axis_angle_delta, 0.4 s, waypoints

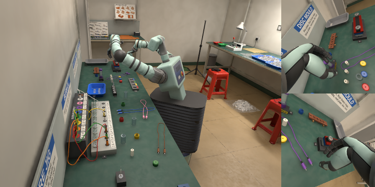R 584 -178 164, -1 -1 -100, 100 -8 0, 21, tips 13 22 105, 20 56 105, 6 56 105. L 634 67 245, -13 -16 -98, -97 23 9, 30, tips 13 -18 105, 20 -61 106, 5 -60 105. Base. Camera -287 1552 747, 34 -82 -45, -91 -41 5

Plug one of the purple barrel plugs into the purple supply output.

right position: 1.8 -1.6 -4.5; rotation: -0.08 0.00 -1.00 10.9; gripper: 2.2; thumb: 0.1 0.0 0.0; index: 0.1 0.1 0.0; middle: 0.0 0.0 0.0
left position: 3.5 -4.8 -0.1; rotation: -0.49 0.50 0.71 24.3; gripper: 3.0; thumb: 0.0 0.0 0.0; index: 0.0 0.0 0.0; middle: 0.0 0.0 0.0
base: 0.0 0.0 0.0
